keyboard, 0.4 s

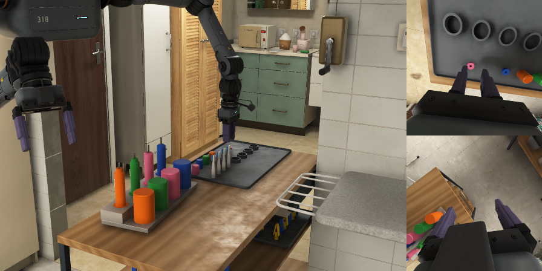R -338 325 1016, 25 89 -38, -80 -3 -60, 94. L 106 564 1835, 0 100 0, -48 -1 -88, 32. Camera 619, 0 29 96, 100 -1 0

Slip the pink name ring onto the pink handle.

L> d4 f8 w8
